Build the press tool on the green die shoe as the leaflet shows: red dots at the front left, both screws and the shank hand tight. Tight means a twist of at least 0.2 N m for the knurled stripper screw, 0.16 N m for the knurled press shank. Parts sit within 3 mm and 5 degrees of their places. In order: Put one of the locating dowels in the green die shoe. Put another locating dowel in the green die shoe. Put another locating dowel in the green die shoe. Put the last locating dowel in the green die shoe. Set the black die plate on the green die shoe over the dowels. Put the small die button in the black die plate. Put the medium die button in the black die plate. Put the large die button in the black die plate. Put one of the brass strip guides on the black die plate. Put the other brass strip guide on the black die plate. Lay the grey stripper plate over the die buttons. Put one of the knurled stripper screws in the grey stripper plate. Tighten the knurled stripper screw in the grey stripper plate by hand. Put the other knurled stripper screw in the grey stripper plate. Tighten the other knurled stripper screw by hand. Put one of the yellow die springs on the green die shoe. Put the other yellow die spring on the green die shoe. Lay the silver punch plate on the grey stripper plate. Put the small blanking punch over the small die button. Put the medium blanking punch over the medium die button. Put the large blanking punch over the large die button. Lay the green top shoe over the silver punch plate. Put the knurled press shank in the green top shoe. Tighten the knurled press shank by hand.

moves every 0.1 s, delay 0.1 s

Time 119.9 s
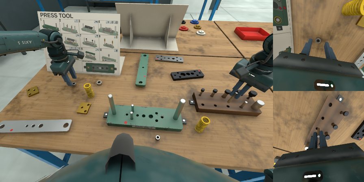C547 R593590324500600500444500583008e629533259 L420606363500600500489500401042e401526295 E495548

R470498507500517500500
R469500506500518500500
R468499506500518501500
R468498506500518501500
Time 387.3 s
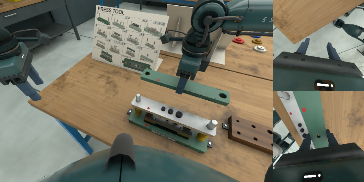C547 R538574322500600500545500589050e605514292 L423569314500600500535500406060e371517259 E495548

R494499488
R490499480
R487499474
R486500472e493493503
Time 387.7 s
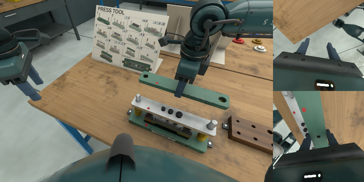C547 R534574316500600500545500589050e604513293 L423569314500600500535500406060e371517259 E495548

R486501474e492493504
R490504481e494497504
R495508489e496502504
R498509495e498503503
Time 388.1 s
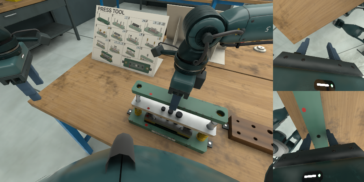C547 R529576307500600500545500589050e601512295 L424569314500600500535500406060e371517259 E495548

R499508499e499503502
R500507500e500503501
R500506500e500503501
R500503500e500502501
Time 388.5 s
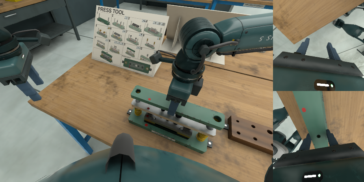C547 R529580306500600500545500589050e601514295 L423569314500600500535500406060e371517259 E495548

hold
hold
hold
R500504500
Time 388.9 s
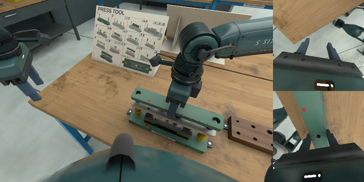C547 R529581306500600500545500589050e601514295 L423570314500600500535500406060e371517259 E495548

R500510500
R500512500
R500509500
R500504500
